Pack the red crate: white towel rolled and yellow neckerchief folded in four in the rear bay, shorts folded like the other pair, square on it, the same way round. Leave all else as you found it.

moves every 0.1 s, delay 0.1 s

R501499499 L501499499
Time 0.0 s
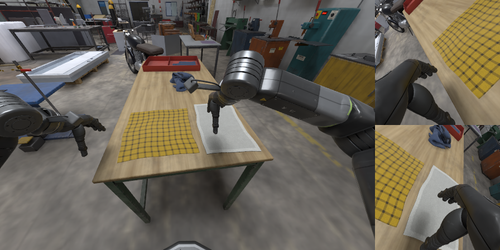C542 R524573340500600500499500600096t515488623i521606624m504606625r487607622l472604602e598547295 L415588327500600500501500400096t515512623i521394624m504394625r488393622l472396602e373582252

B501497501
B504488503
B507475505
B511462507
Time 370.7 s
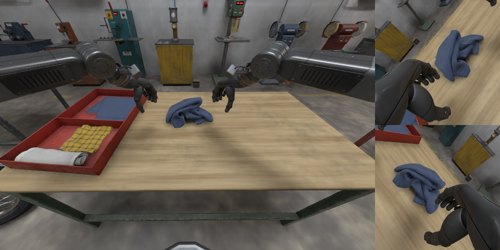C542 R535571362493600502457495590062t515508624i521586625m504585625r487586622l472588609e604525283 L460570361506600502459505409063t515492624i521414625m504414625r487414622l472412609e392526279

hold
hold
hold
R504504503500499500500 L513513506502494500500t500496500i500503500m500503500r500503500l500504500
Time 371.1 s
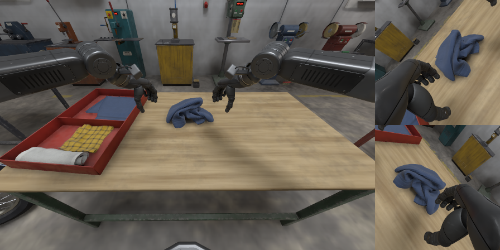C542 R535570362494600502457495590062t515508624i521586625m504585625r487586622l472588609e606525283 L460570361507600502459505409063t515492624i521414625m504414625r487414622l472412609e393526279

R506510507500498500500 L524527514504489500500t500491500i500509500m500509500r500509500l500509500
R508514510500497500500 L531535518504486501500t500488500i500512500m500512500r500512500l500512500
R508513511500497500500 L531534519505486501500t500489500i500512500m500512500r500512500l500511500
R508512510500497500500 L531534517505486500500t500490500i500512500m500512500r500512500l500512500
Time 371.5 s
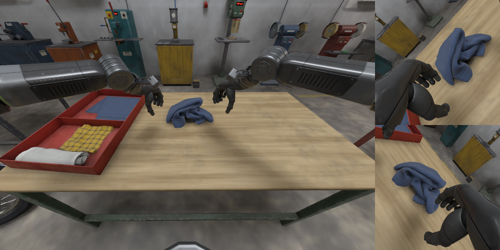C542 R537574364494600502454495589062t515508624i521586625m504586625r487586622l472588609e606528284 L468579366506600506470508405046t515484624i521423625m504423625r487422622l472421609e400526285

R507512509500497500500 L531534517506485500500t500491500i500505500m500505500r500506500l500505500e539508525
R507512509501497500500 L530534517505485500500t500497500i500506500m500505500r500505500l500505500e543511524
R507512509501497500500 L529532516505486500500t500496500m500503500
R505508506e498504503 L518521510503491500500t500497499i500503499m500502500
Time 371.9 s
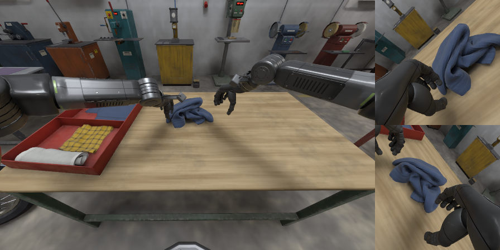C542 R540579368494600502451495587062t515508624i521586625m504586625r487586622l472588609e606532286 L480593373503599514490514402026t515473625i521433626m504433625r487433622l472431609e415529295

Re497499502 L507506504502496500500t501488497i500506498m500504499
Lt500499500i501500500m500501500
Li500498501
Li500497501
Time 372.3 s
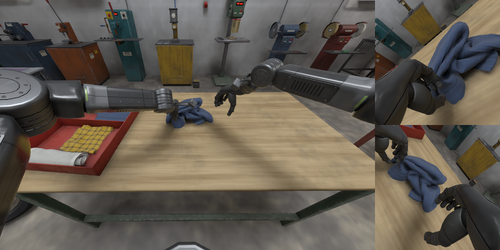C542 R541582370493600502449495586062t515508624i521586625m504586625r487586622l472588609e605534286 L485599377501599517498517402014t516466623i521439624m504437625r487435622l472433609e422532298

hold
hold
L499498500
R499498499
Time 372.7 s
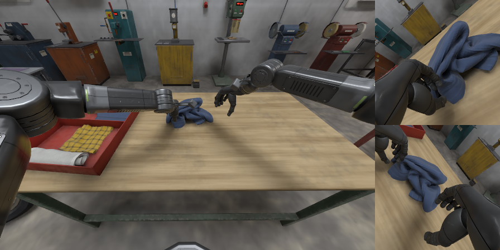C542 R541582371494600502449495586062t515508624i521586625m504586625r487586622l472588609e605534287 L485600377501599517498517402019t515470624i521436625m504436625r487435622l472433609e422532298

hold
hold
hold
L500507501499500501500t500502500i500498500m500497500r500498500l500498500
L501514504498500501500
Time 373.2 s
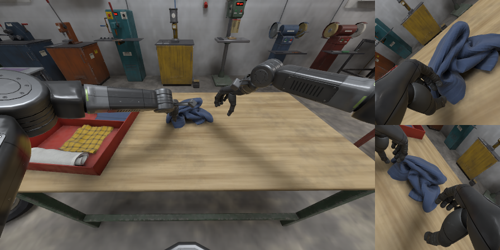C542 R541582371493600502449495586062t515508624i521586625m504586625r487586622l472588609e605534287 L485599377502599517498517402020t515470624i521436625m504436625r487435622l472433609e422532298

L502518505498500501500t500502500m500498500
R499499499 L502517506498500501500
L501515506496500501500
L501514507494500500500
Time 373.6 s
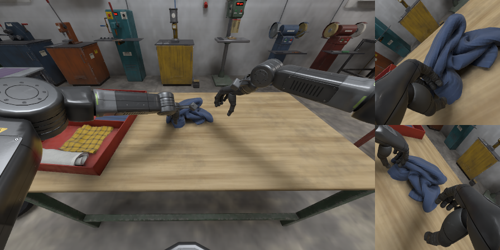C542 R541582371493600502449495586062t515508624i521586625m504586625r487586622l472588609e605534287 L485606379500599514497514401024t515472624i521434625m504434625r487433622l472432609e425536300

L500513508493500500500
L500512507493500500500i500499500
L500510504495500500500
L499507502
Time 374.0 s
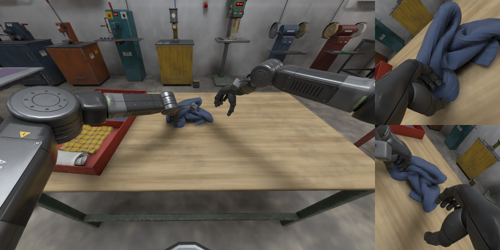C542 R541582371494600502449495586062t515508624i521586625m504586625r487586622l472588609e605534287 L486612382499600505497505400024t515472624i521434625m504434625r487433622l472432609e430542303

L499507501498500500500
L499507500
hold
Li501497501
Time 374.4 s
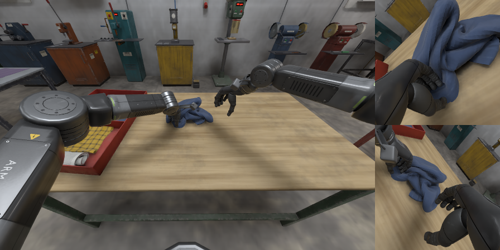C542 R541582371494600502449495586062t515508624i521586625m504586625r487586622l472588609e605534287 L486614383500600502497502400023t515473624i521435625m504434625r487433622l472432609e431544304

hold
Li501496501
Li500495502
Li500496502m500500501r500501500l500502500
Lt500495500i500502501m500504500r500505500l501506500
Li500504500r500505500
Lt500495500i500504500m500505500r500506500l500506500
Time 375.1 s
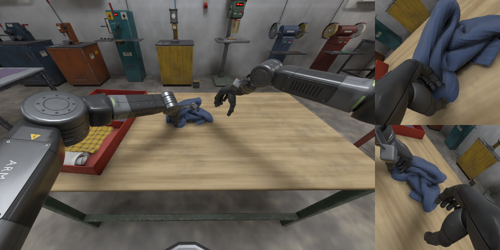C542 R541582371493600502449495586062t515508624i521586625m504586625r487586622l472588609e605534288 L486614384500600503497503400021t515472624i521437625m504436625r487435622l472434609e431544304

L499506498t500495500i500504500m500505500r500506500l500505500
Lt500495500i500504500m500505500r500506500l500506500
Lt500495500i500504500m500505500r500506500l500506500
Lt500494500i500504500m500505500r500506500l500506500
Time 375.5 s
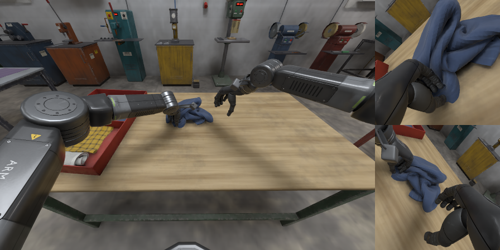C542 R541582371493600502449495586062t515508624i521586625m504586625r487586622l472588609e605534287 L486614384500600503497503400011t515467625i521442625m504441625r487443622l472442610e431544303

Lt500493500i501500500m500505500r500506500l500506500
Lt500493500i500499500m500506500r500506499l500506500
Lt500491499m500506500r500505499
Lt500491499m500502499
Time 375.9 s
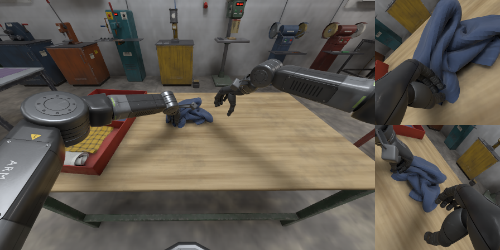C542 R541582371493600502449495586062t515508624i521586625m504586625r487586622l472588609e605534287 L486614384500600503497503400004t515462626i521443625m504445626r487450622l472449610e431544304

Lt500492498i500502499m500503498r500499500l501498499
Lt503478490i500511496m501508496r500499500l500498500
L499506497t505462481i499521492m501514494r500501500l500500499
Lt506455474i499525489m502517493l500501500
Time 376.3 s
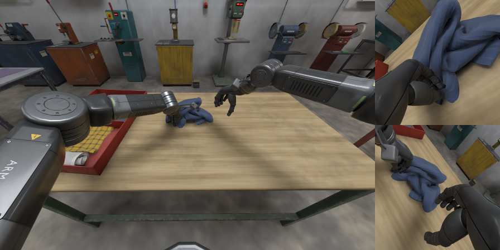C542 R541582371493600502449495586062t515508624i521586625m504586625r487586622l472588609e605534287 L486614384500600502497502400000t515458625i521442625m503446626r487452621l473450609e431544304

hold
Lt507456474
Lm504513493
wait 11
L498500496
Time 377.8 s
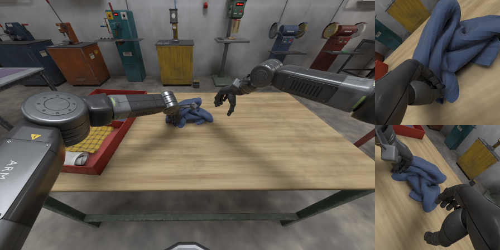C542 R541582371493600502449495586062t515508624i521586625m504586625r487586622l472588609e605534287 L486614384500600502497502400000t515457625i519442626m501450626r487453621l472451609e431544304

L497494495
L497489495
L496484496
L492477493501500499500e491484496
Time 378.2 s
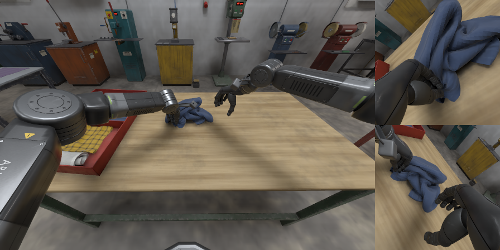C542 R541582371493600502449495586062t515508624i521586625m504586625r487586622l472588609e605534287 L485612382499600501497501400000t515456625i520442626m501450626r487453621l472451609e430542303

L486472491502500500500
L481469490503500500500
L481470490502500500500
L481470490502500500500
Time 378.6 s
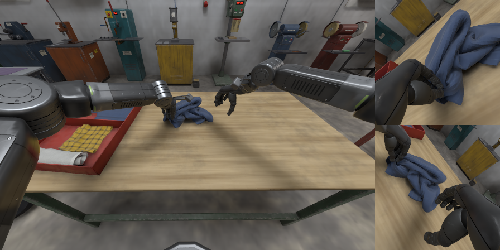C542 R541581370493600502449495586062t515508624i521586625m504586625r487586622l472588609e605533286 L480600379500600505497504400000t515456625i520442626m501450626r487453621l472451609e424535299

L482469490502500500500
Re498501502 L482469489503500500500e482483487
L484472490
L489481493501500500500
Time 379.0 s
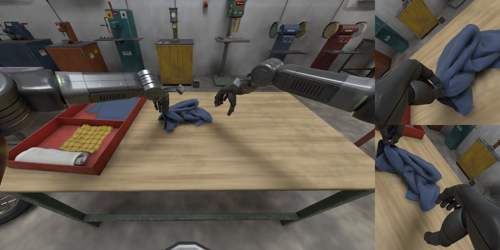C542 R541582371493600502449495586062t515508624i521586625m504586625r487586622l472588609e605534287 L473589376500600508497508400000t515456625i520442626m502450626r487453621l472451609e415529295

hold
hold
hold
hold
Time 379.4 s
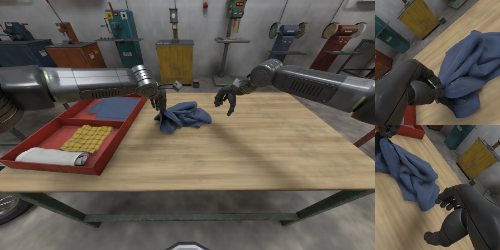C542 R541582371494600502449495586062t515508624i521586625m504586625r487586622l472588609e605534287 L471586375500600508497508400000t515456625i520442626m502450626r487453621l472451609e413526293

hold
hold
L499498498
hold
hold
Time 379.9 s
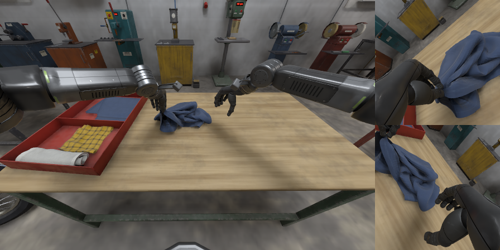C542 R541582371494600502449495586062t515508624i521586625m504586625r487586622l472588609e605534287 L471586375500600508497508400000t515456625i520442626m502450626r487453621l472451609e412526293

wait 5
L499499499501500500500
R496503500500504499500t500506500i500494500m500494500r500495500l500495500
R489509502500511499500t500511500i500489500m500489500r500489500l500489500
R482514504501516500500t500512500i500488500m500488500r500488500l500489500e484490510
R480516505502518500500t500511500i500488500m500488500r500488499l500490500e478488511
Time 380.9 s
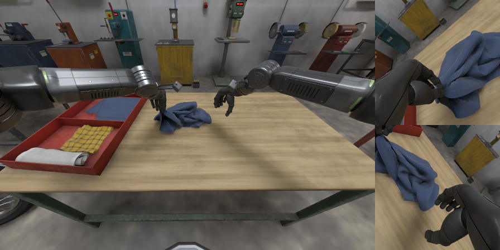C542 R540584371494600502455495589051t515514625i521580625m504580625r487581622l473581610e603533288 L471586375500600509497509400000t515456625i520442626m502450626r487453621l472451609e412526293

R480516505502519500500t500510500i500488500m500488500r500488499l500489500
R480516504502520500500t500509500i500495500m500495500r500494500l500496500 L500498498
R481516504501520500500t500504500i500496500m500496500r500496500l500495500
R481517505501519500500t500500499i500499500m500499500r500498500
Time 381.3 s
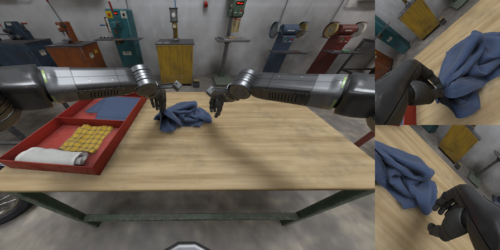C542 R532590373495600506480493598024t515527625i521566625m504566625r487566621l472569610e595529292 L471585374500600509497509400000t515456625i520442626m502450626r487453621l472451609e412526292

R481517505502519500500t500505498i500495499m500497499
R481516505502519499500t500502500i500499500m500499500
R480516505502520500500t500504499i500498499m500499499
R481516505502519500500t501510498i500495499m500497499e461507514
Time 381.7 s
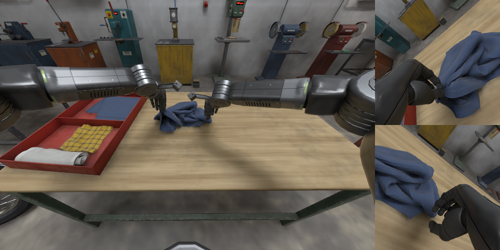C542 R525597376497600508503492600018t515530623i521563625m504564625r487564621l472566610e583530298 L471585374500600509497509400000t515456625i520442626m502450626r487453621l472451609e412526292

R484517505500516500500t500499500i500501500m500500501
R489517506498510500500t499496502i500503501m500501501
R494518507496506500500t499494502e484524509
R496518507495504500500e488528508
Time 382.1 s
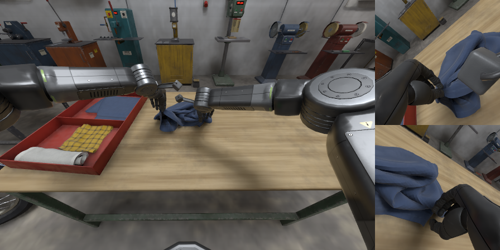C542 R519604378500600509527491596013t515534623i521561625m504563625r487564621l472566610e570533302 L471585374500600509497509400000t515456625i520442626m502450626r487453621l472451609e412526292

R497515505496502500500e489521506
R499507502498501500500
L500499499
hold
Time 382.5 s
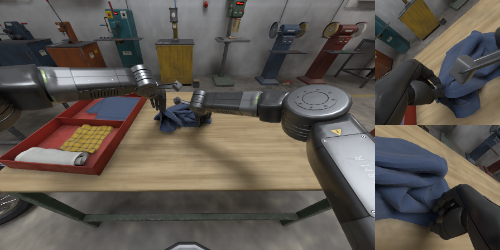C542 R517611381500600503531497595018t515530625i521564625m504563625r487564621l472566610e566541304 L471585374500600509497509400000t515456625i520442626m502450626r487453621l472451609e412526292

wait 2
R500499499
R500500497499500500500
R499500494497500500500
R499503494496500500500
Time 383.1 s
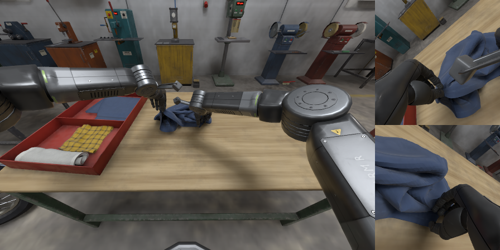C542 R517611380500600502531498595018t515530625i521564625m504563625r487564621l472566610e566541304 L471585374500600509497509400000t515456625i520442626m502450626r487453621l472451609e412526292

R500506498495500500500
R501507502
R501504503
R502502504
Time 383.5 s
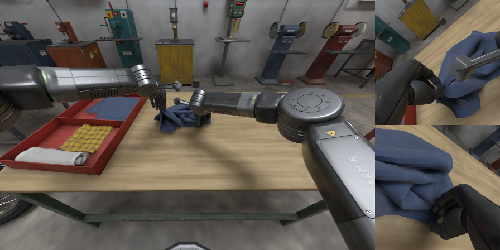C542 R516613380500600497532503595018t515530625i521563625m504563625r487564621l472566610e565543305 L471585374500600509497509400000t515456625i520442626m502450626r487453621l472451609e412526292

R502501504501500500500m500501500
R502502503502500500500
R501503500503500500500
R500503499503500501500m500502501
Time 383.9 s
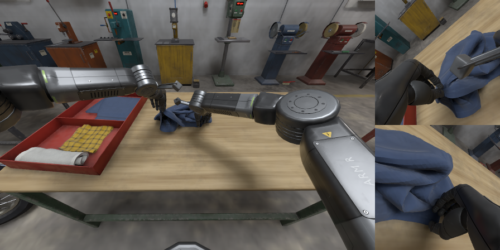C542 R517614382500600499531501595017t515530625i521562625m504563625r487564621l472566610e565544305 L471585374500600509497509400000t515456625i520442626m502450626r487453621l472451609e412526292

Ri500503501
hold
R501502498500500500500m500503501
hold
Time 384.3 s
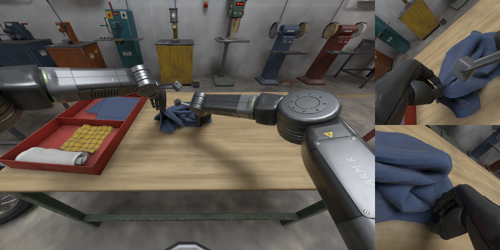C542 R517614382500600501532499595017t515530625i521562625m504563625r487564621l472566610e565544305 L471585375500600509497509400000t515456625i520442626m502450626r487453621l472451609e412526293

R501502499i500504501
Rt500504500i500499501m500499501r500498500l500496500
Rt500506500i500496501m500496501r500495500l500494500
Rt500506500i500495500l500494500
Rt500506500i500493500m500495500r500495500l500494499
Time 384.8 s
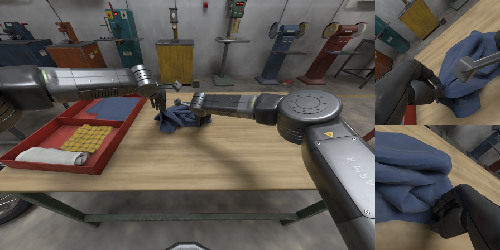C542 R517614382500600502532498595013t515533625i521561626m504561625r487562621l472563610e565544305 L471585375500600509497509400000t515456625i520442626m502450626r487453621l472451609e413526293

Rt500506500i500493500m500494500r500495500l500494499
Rt501506500i500492499m500494500r500495500l500494500
Rt501507500i500491498m500494500r500495500l500495500
Rt501508499i500492498m500494499r500495500l501495500
